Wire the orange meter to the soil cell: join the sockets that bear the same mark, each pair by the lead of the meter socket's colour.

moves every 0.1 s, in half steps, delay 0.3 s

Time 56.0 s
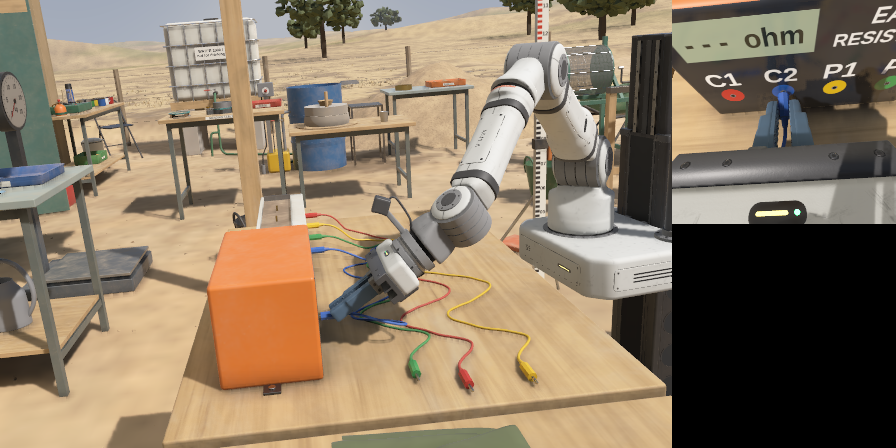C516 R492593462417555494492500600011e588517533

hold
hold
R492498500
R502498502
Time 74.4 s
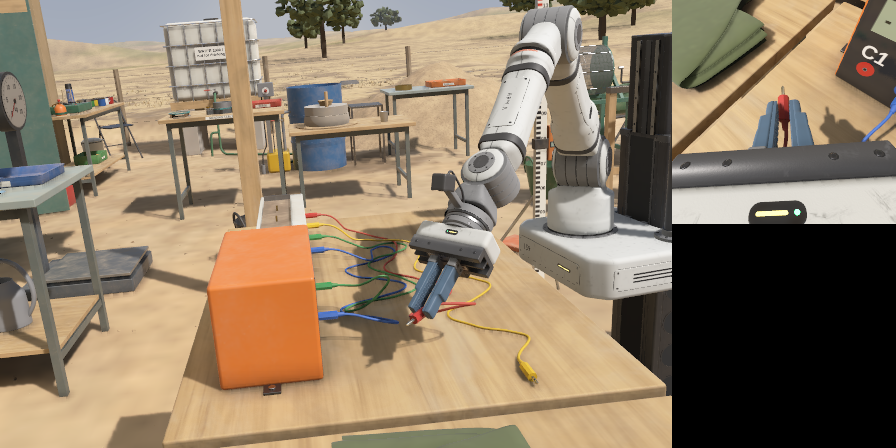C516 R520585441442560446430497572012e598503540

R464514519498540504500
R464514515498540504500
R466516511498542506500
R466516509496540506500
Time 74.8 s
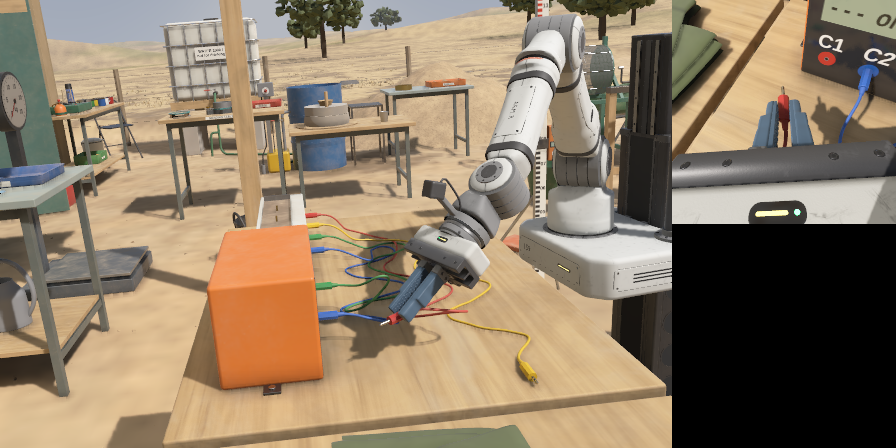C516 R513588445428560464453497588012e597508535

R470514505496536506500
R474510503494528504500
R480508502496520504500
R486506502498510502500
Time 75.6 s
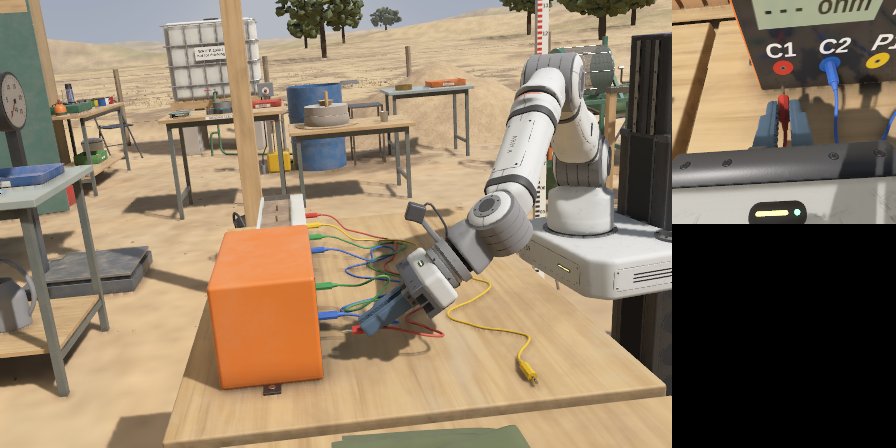C516 R503593448417555493491500600012e593522525

R482500500
R466500499
R462500499
R472500497
R480498498
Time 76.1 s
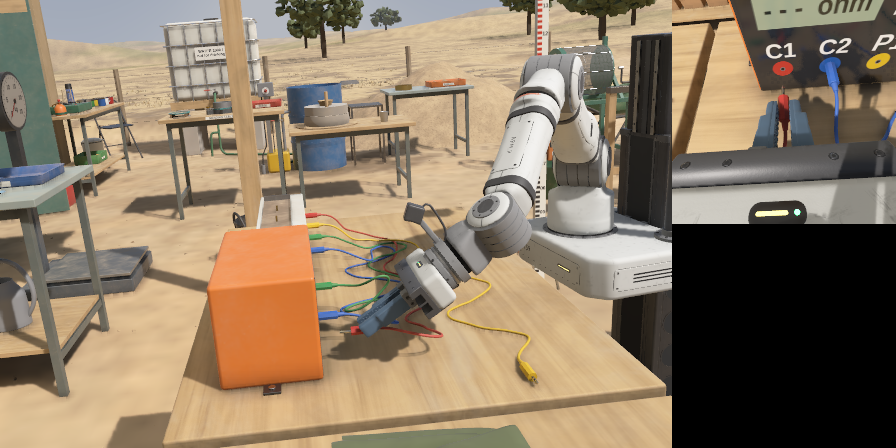C516 R501593448417555493491500600012e592523525

R478500498
R478498500
R478498498
R476498498498500502500
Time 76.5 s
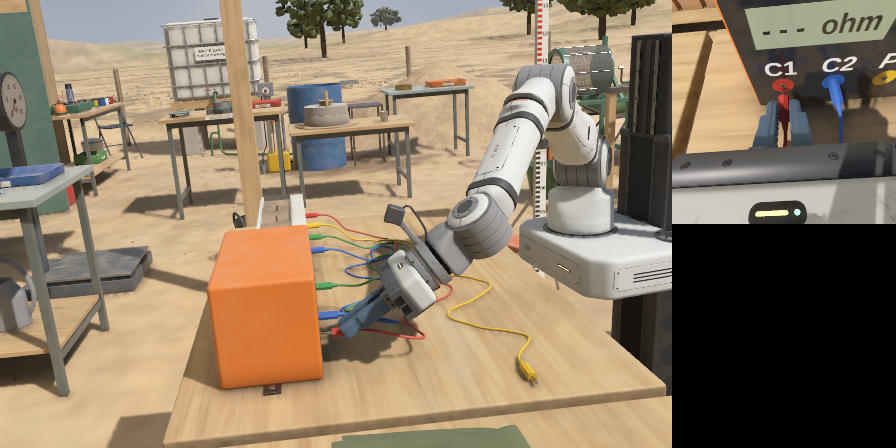C516 R495593447417555493491500600012e589526525

R476498498
R476498498
R476498500500500502500
hold
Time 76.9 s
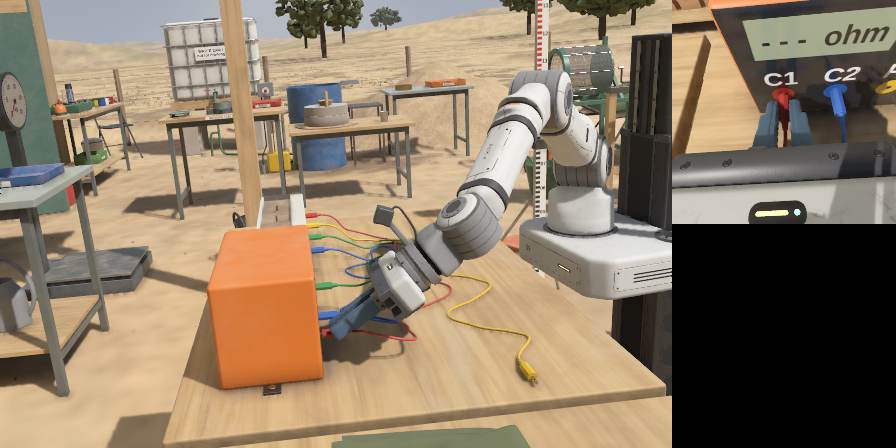C516 R492593447417556493492500600012e587529525

hold
R490498500
R502498502
R504498502
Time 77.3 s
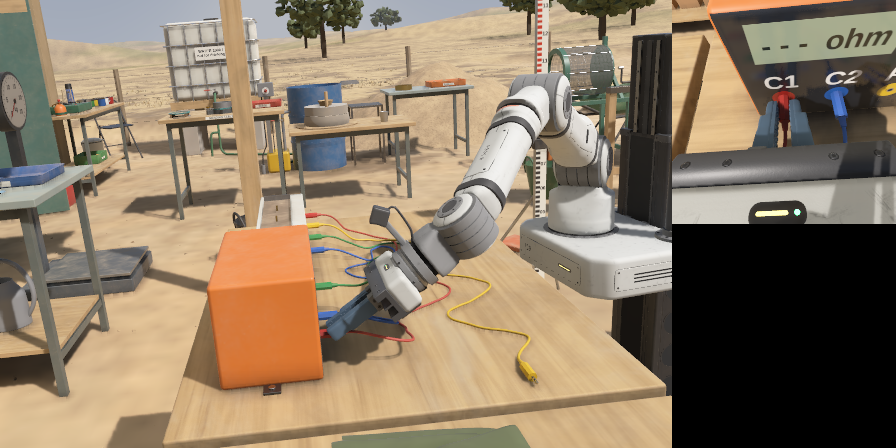C516 R492593447418557493492499600012e587529525

hold
hold
R504498500500502500521
hold
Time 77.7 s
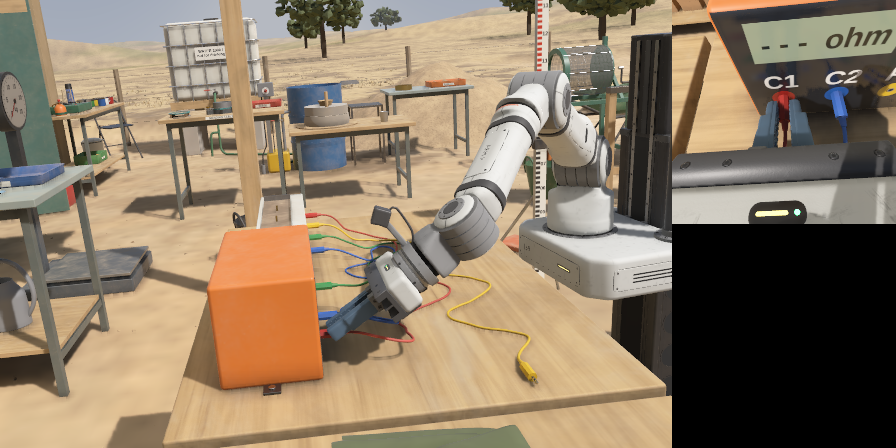C516 R492593447417555493491500600012e587528525

R504498500
hold
R502496500
R512482500
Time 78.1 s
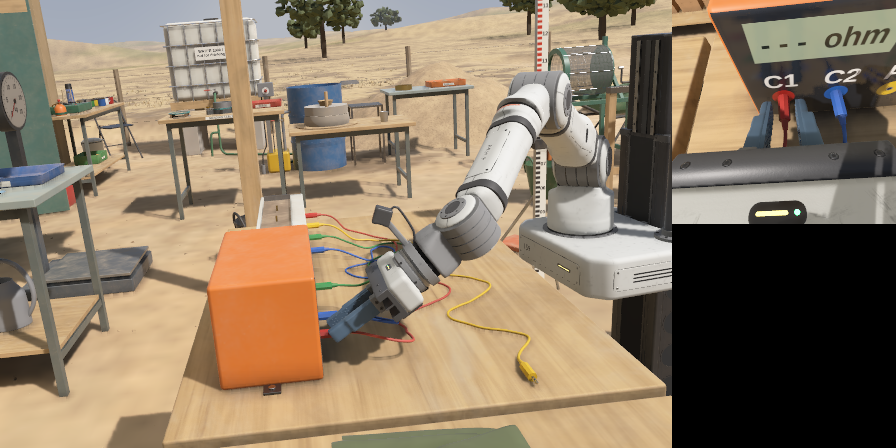C516 R492593447417555493492500600033e588528525

R522468502500496500500
R532456501502482500500
R534456499506468498500
R538460499506462496500
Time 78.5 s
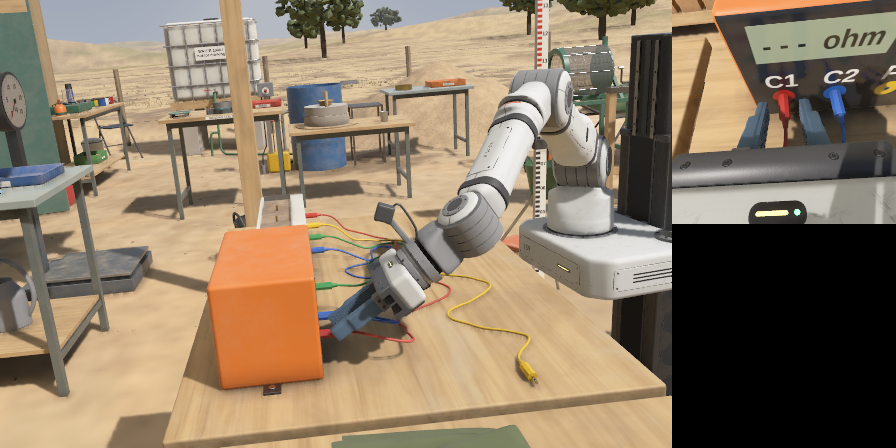C516 R494590447417555493491500600033e589525526

R542464499506460496500
R548468499506460498500
R552472499506458498500
R554480501504458496500
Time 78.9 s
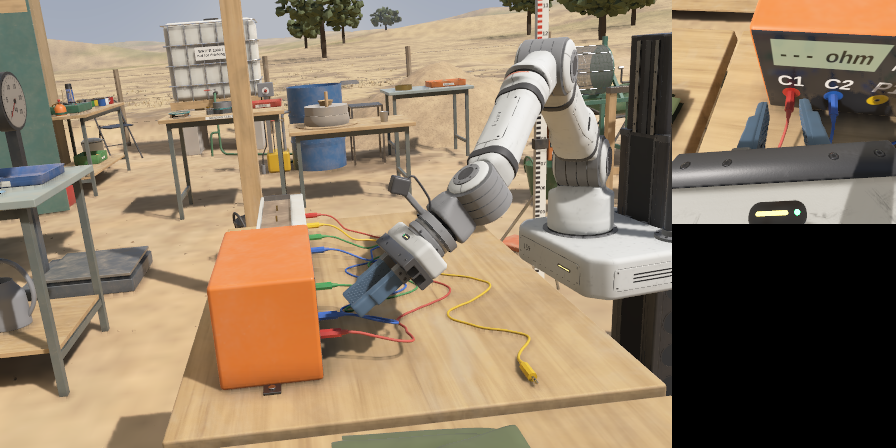C516 R502582447421557476468497595033e593511533

R556484503504460496500
R558492505504460498500
R560496505504458498500
R562502507502458496500
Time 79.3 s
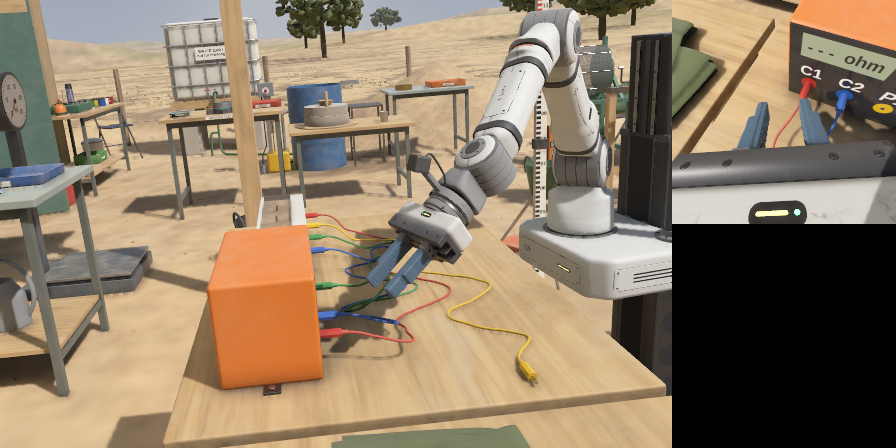C516 R512577447432559457443494582033e598501542

R562504505502460496500
R564512505502460496500
R564514505500458496500
R564520507500458496500
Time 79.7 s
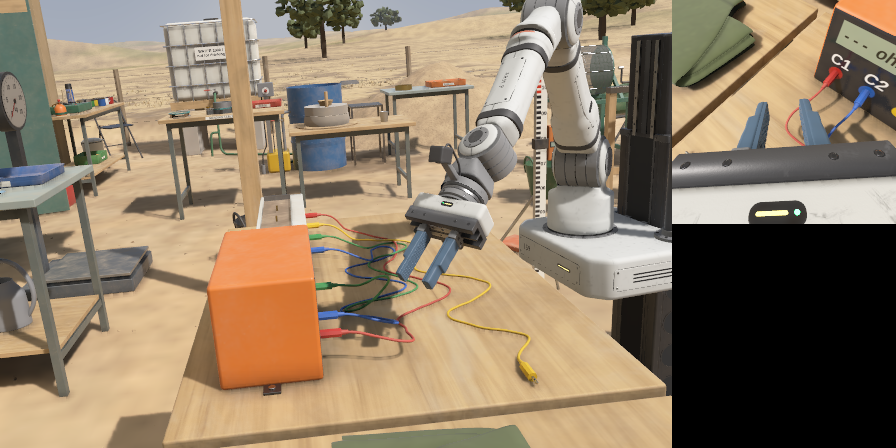C516 R524577448447561441422493562033e600494549

R564522507498458496500
R564528507498460496500
R562528505496460494500
R560530501496458494500
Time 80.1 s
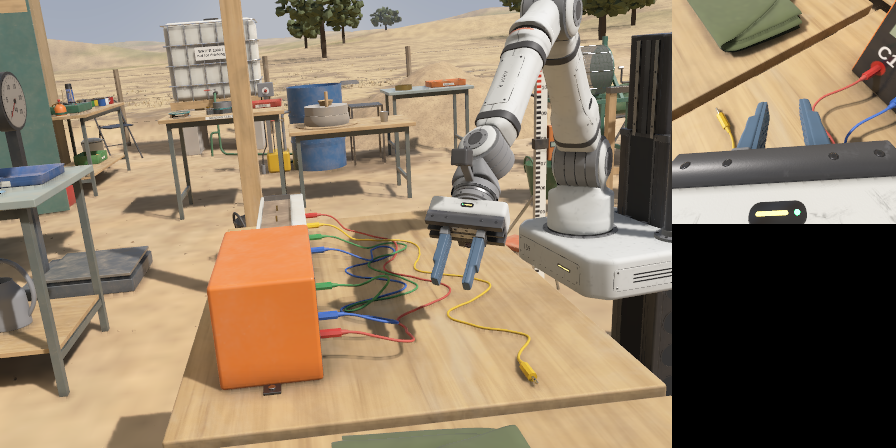C516 R537581449467562428407495538033e601491553

R556532495494458494500
R548532489492462496500
R538528481490468496500
R522522478492476498500
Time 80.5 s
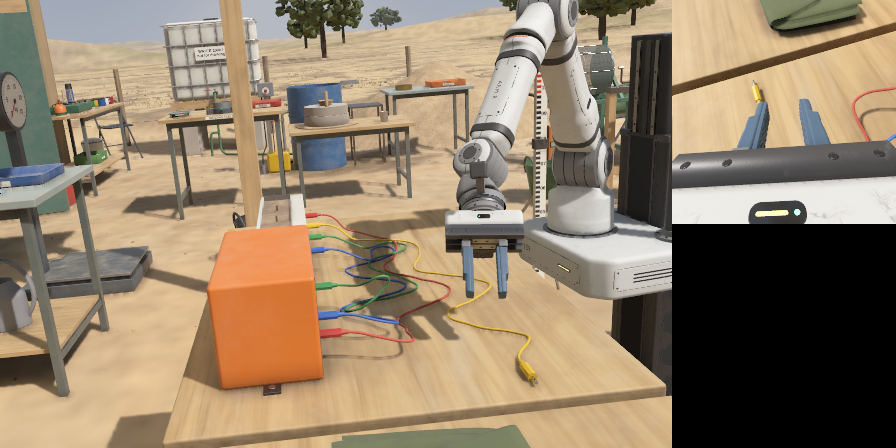C516 R549587449491560421401498510033e599493553

R512516480494484498500
hold
hold
hold
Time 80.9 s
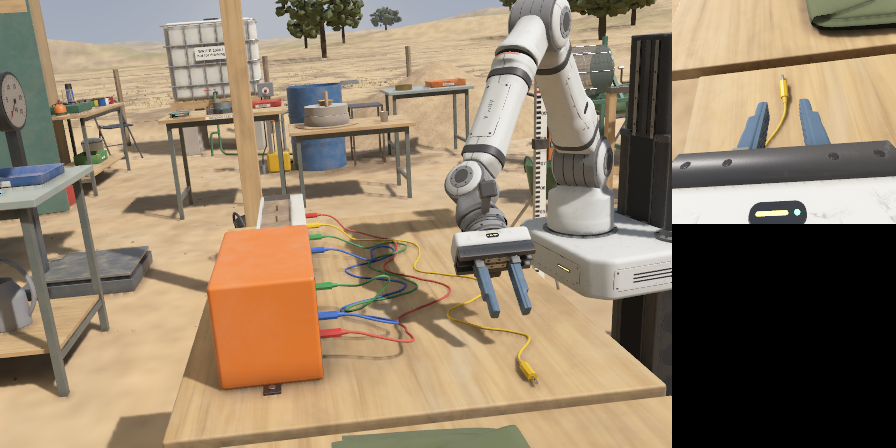C516 R554591445506556418400500492033e594497549

R500500500
hold
R500508488
R501522468
R501538450
R503546446
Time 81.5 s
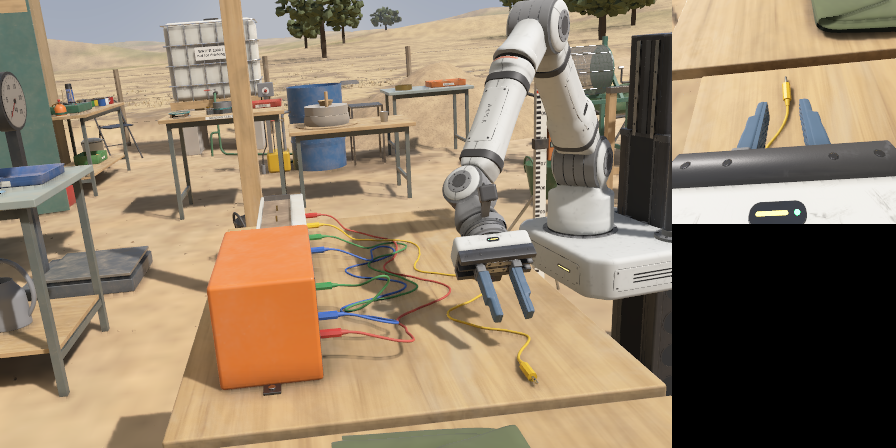C516 R555592444507556417400500492033e594498548

R503544454
R503536466500502502500
R502526478
R502518490
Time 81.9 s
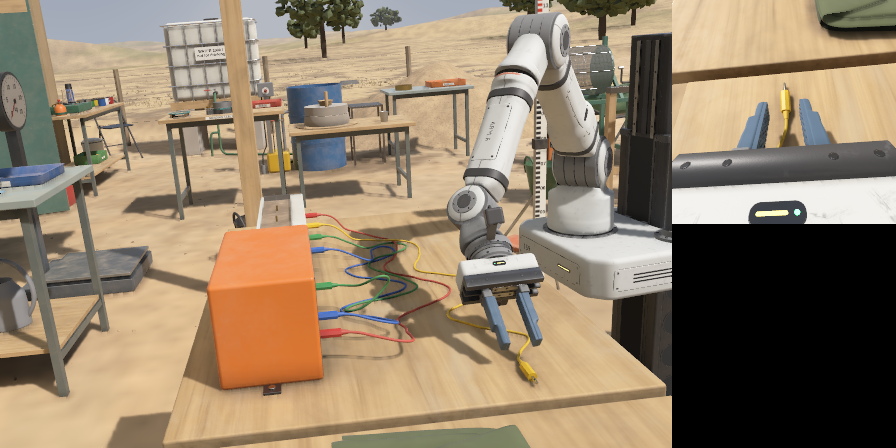C516 R555600434507556417400501491033e592506540

R498512496
hold
hold
R500506500500500498468
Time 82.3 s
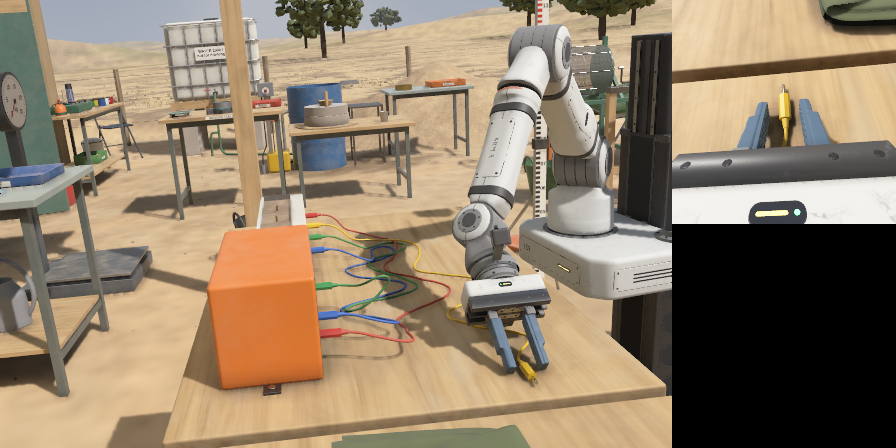C516 R555604431506556417400500492032e591509537

hold
hold
hold
R506506500
hold
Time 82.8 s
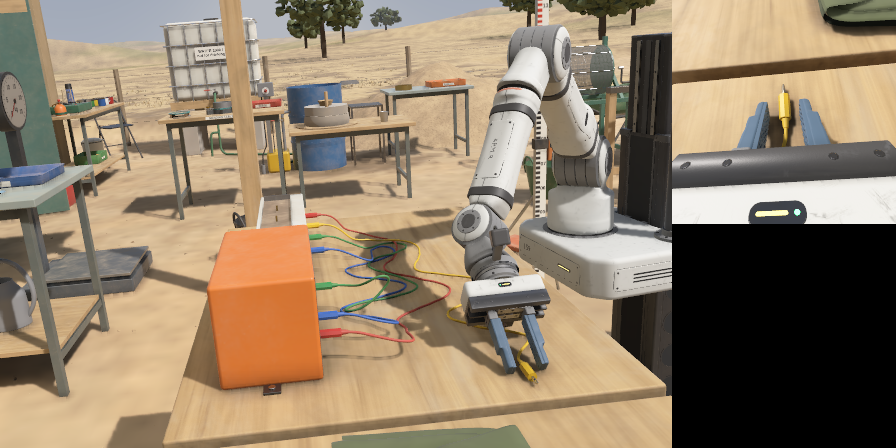C516 R555604431506555417400500492025e591510537

R504502500
R502488500502500500500
R500468502504506500500
R490444510506518500500
